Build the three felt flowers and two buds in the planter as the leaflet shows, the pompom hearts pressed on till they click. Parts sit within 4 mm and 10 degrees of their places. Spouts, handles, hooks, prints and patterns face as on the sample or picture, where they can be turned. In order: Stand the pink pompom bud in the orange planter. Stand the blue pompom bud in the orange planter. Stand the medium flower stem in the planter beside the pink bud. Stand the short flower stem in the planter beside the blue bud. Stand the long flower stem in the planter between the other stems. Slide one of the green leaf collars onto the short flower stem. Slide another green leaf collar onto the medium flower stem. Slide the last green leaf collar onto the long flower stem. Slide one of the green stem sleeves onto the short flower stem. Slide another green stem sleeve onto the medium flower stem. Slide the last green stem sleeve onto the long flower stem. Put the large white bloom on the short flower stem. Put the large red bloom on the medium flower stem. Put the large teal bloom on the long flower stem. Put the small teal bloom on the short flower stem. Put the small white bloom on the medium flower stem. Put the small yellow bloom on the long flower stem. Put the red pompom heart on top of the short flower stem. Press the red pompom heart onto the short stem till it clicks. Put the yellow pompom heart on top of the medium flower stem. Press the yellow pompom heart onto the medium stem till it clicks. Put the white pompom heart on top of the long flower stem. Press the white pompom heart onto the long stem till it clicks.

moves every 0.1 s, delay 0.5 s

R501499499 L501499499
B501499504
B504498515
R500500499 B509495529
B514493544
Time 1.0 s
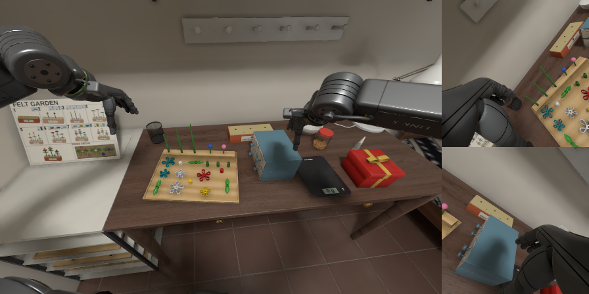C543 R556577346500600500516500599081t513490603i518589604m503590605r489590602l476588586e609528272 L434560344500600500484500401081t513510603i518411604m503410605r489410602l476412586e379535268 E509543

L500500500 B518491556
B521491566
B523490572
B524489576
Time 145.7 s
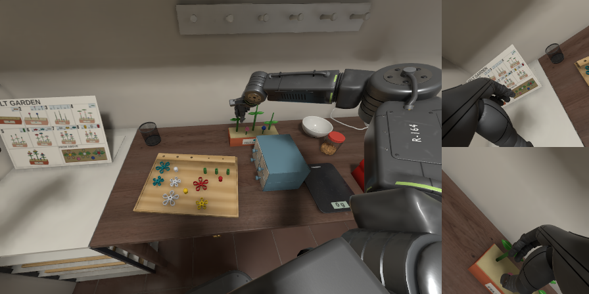C546 R514601384501600501475500597026t513520604i520559605m505559605r492534555l482533550e582536320 L385558296500600500535500406081t513510603i518411604m503410605r489410602l476412586e375533202 E479546

R457537456500490500500e469518513
R459537458500489501500e467520512
R465535463500492501500e468520510
R471532469
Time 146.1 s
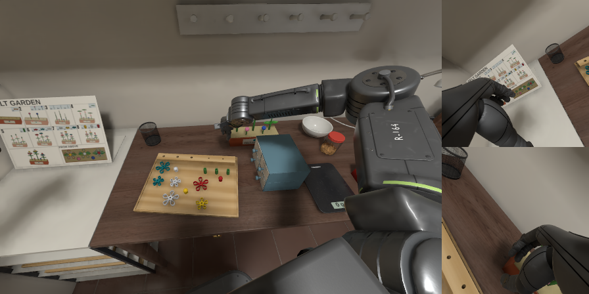C546 R502611371500600500468500595026t513520604i520559605m505559605r492534555l482533550e576539324 L385558296500600500535500406081t513510603i518411604m503410605r489410602l476412586e376533202 E479546

R481526478500497501500
R489520486
R495512493
hold
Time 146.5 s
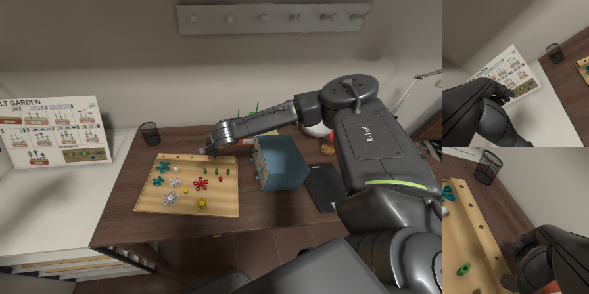C546 R487625357500600500457500590026t513520604i520559605m505559605r492534555l482533550e566545328 L385558296500600500535500407081t513510603i518411604m503410605r489410602l476412586e376533202 E479546

hold
hold
hold
hold
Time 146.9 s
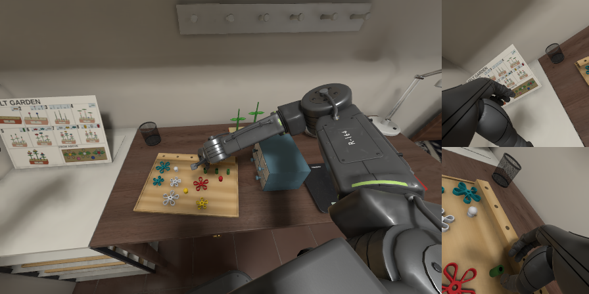C546 R483631352500600501455500590026t513520604i520559605m505559605r492534555l482533550e561550329 L385558296500600500535500406081t513510603i518411604m503410605r489410602l476412586e376533202 E479546

hold
R502499500
hold
R502499500
R502500500
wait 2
R501507499
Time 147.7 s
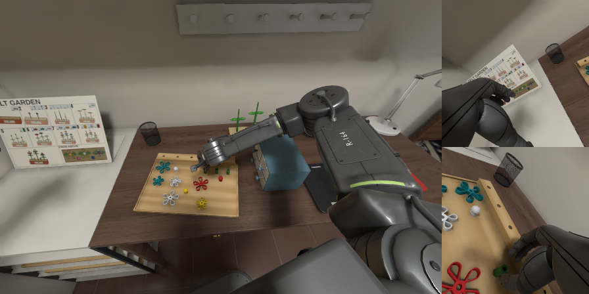C546 R483631352500600500455499590026t513520604i520559605m505559605r492534555l482533550e561551329 L385558296500600500535500406081t513510603i518411604m503410605r489410602l476412586e376533202 E479546

R501515499
R501520499
R501519500
R501516500
R501511499500500500500
R501507499
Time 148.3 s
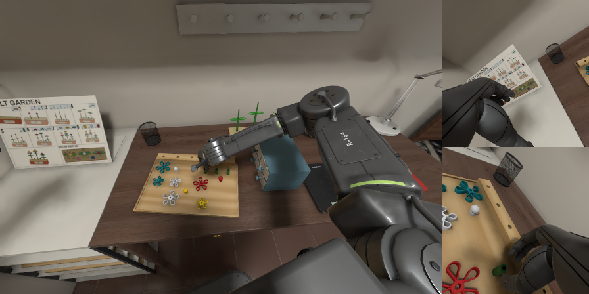C546 R483632352500600500455500590026t513520604i520559605m505559605r492534555l482533550e560552329 L385558296500600500535500406081t513510603i518411604m503410605r489410602l476412586e376533202 E479546

hold
hold
hold
hold
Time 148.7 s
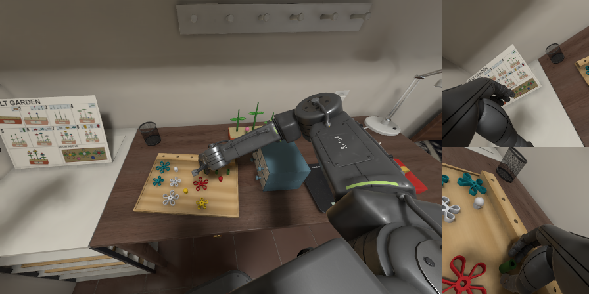C546 R483639352500600500455500590026t513520604i520559605m505559605r492534555l482533550e559556329 L385558296500600500535500406081t513510603i518411604m503410605r489410602l476412586e376533202 E479546

Rt500504501i500495500m500495500
hold
Rt500504500i500495500m500495500
Rt500505500i500495500m500495500
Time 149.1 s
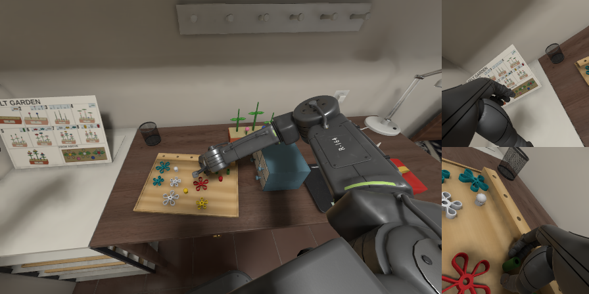C546 R483640352500600500455500590026t513520604i520559605m505559605r492534555l482533550e559557329 L385558296500600500535500406081t513510603i518411604m503410605r489410602l476412586e376533202 E479546

Rt500505500i500495500m500495500
Rt500505500i500495500m500495500
Rt500505500i500494500m500495500
Rt500505500i500499500m500494500
Rt500503499i499498499m500498499
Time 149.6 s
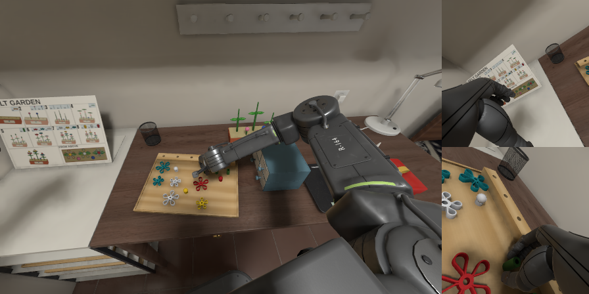C546 R483640352500600500455500590016t513524605i520553605m505553605r492534555l482533550e559557329 L385558296500600500535500406081t513510603i518411604m503410605r489410602l476412586e376533202 E479546

Rt500508497i499496498m499497498r500500499l500500498
Rt500507497r500500497
Rt500505498m500498498l500500498
Rl500500498
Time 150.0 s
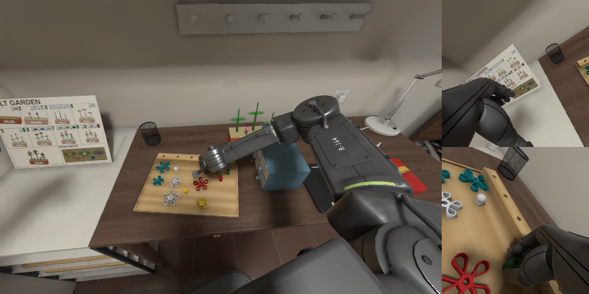C546 R483640352500600500455500590008t513528605i520549606m506548606r492534555l482533550e559556329 L385558296500600500535500406081t513510603i518411604m503410605r489410602l476412586e376533202 E479546

Ri499497499r500500498
Rl500501498
hold
R501498500e496495501
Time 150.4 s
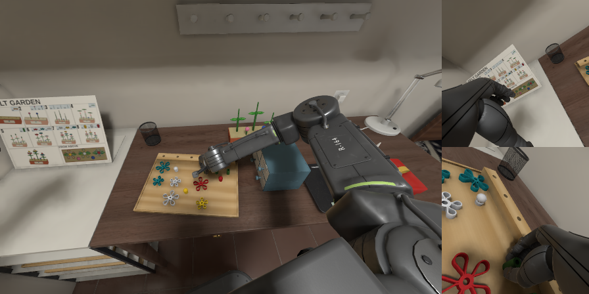C546 R483640352500600500455500590007t513530604i520549605m505548605r492534553l482533548e559557329 L385558296500600500535500406081t513510603i518411604m503410605r489410602l476412586e376533202 E479546

R501493500e497491501
R501486500e501490500
R502480500500501500500e504488500 Le499500501
R505476502501502500500
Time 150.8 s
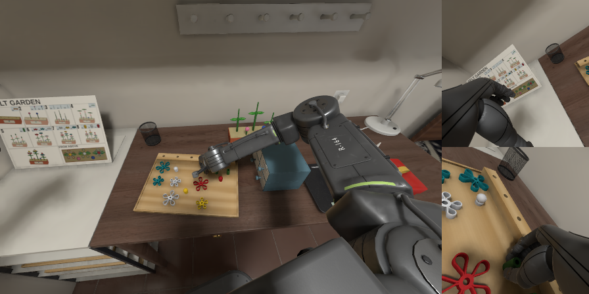C546 R483640352500600500455500590007t513529604i520549606m505549605r492534551l482534546e559557329 L385558296500600500535500406081t513510603i518411604m503410605r489410602l476412586e376533202 E479546

R514473508501503500500
R525468517502505501500
R535469524504511501500t501505499i499496499r500501499
R542471527506516502500l500500499e531485491
